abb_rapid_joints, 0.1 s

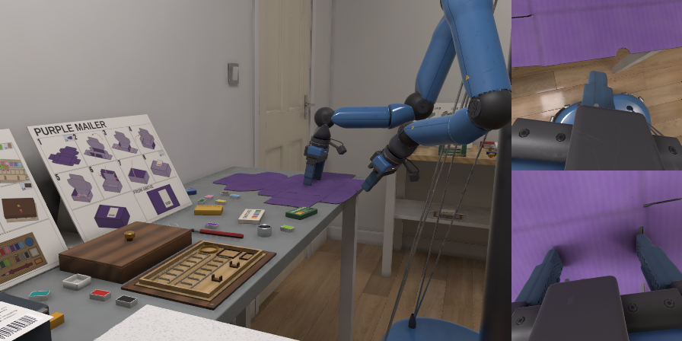R joints -22 11 78 -4 -80 24, 512 -57 17, 18 0 -98, -3 -100 0, 94. L joints -51 -33 113 -25 -48 42, 296 59 35, 58 -22 -78, -35 -94 0, 0. Torso joints 762. Base. Camera 20 1516 361, 41 -89 -19, -91 -41 0
T_ROB_R: MoveAbsJ [-22.1,11.1,78.2,-4.2,-79.9,24.0], vmax, fine, tool0;
T_ROB_R: g_MoveTo 93.9;
T_ROB_L: MoveAbsJ [-51.0,-33.3,113.1,-24.8,-48.3,42.0], vmax, fine, tool0;
T_ROB_L: g_MoveTo 0.0;
Set_torso [761.7];
Set_base [0.0,0.0,0.0];

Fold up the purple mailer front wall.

T_ROB_R: MoveAbsJ [-22.1,12.2,74.0,-4.3,-77.3,24.7], vmax, fine, tool0;
T_ROB_R: g_MoveTo 94.0;
T_ROB_L: MoveAbsJ [-45.6,-32.7,108.3,-21.8,-42.4,35.6], vmax, fine, tool0;
T_ROB_L: g_MoveTo 1.1;
Set_base [0.1,-0.2,0.0];
